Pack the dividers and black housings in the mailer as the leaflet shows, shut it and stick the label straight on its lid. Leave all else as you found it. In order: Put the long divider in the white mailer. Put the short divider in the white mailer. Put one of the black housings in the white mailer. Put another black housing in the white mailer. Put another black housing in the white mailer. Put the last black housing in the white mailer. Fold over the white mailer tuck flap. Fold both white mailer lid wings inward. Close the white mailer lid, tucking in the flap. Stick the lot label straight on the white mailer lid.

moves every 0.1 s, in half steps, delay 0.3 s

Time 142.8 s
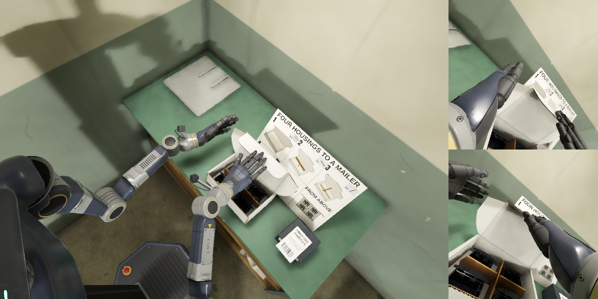C562 R522726343536585537559448562029t555604575i526642599m504653602r482645597l460623585e485719232 L511718377594503465465495406028t556396574i527357597m505350606r483355598l460379588e404722311

Ri502502496
R494500494i502502496
R489500488i502503495
R483500485i502503494
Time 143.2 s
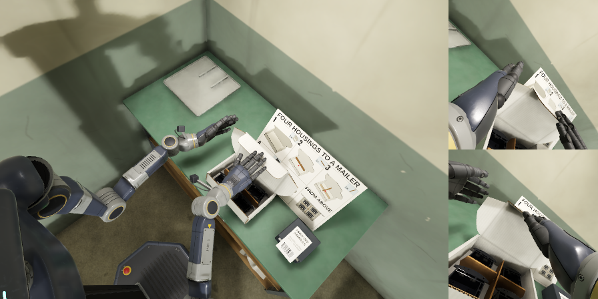C562 R522726343536585538559448562029t555604575i526643598m504653602r482645598l460623585e485719232 L511718377594503465465495406028t556396574i527357597m505350606r483355598l460379588e404722312

R481500483i501504493
R479500481i501504492
R479502481i501503493 Ll500501501
R482502484i501503493 Ll500498497
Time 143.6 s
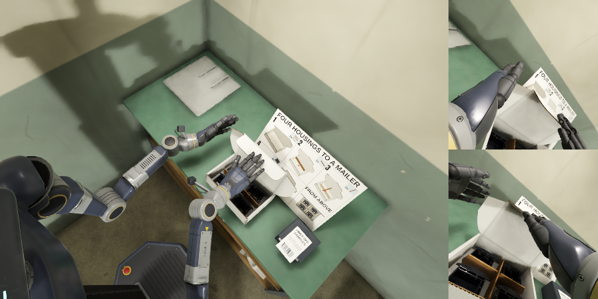C562 R519726341536585538559448562030t555604575i527645596m504653602r482645598l460623585e482720229 L511718377594503465465495406028t556396574i527357597m505350606r483355598l460379588e404722312

R483500485i499498501l500499501
R485500487i499496506
R489496488i499495508 Lm500501500
R496484496i499498504l500499501 Lm500497496
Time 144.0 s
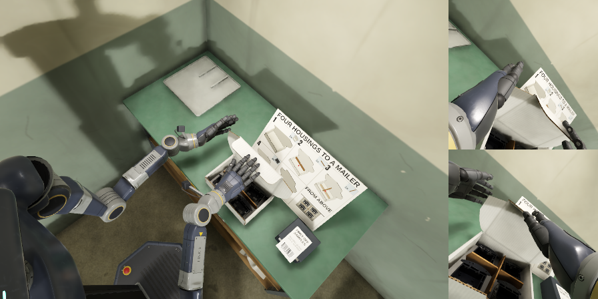C562 R515727337536585537559448562031t555604575i528647590m504653602r482645598l460624584e478722226 L511718377594503465465495406028t556396574i527357597m504350606r483355598l461380589e404722312

R503472503
R508462509l500499501
R515458513
R529468522
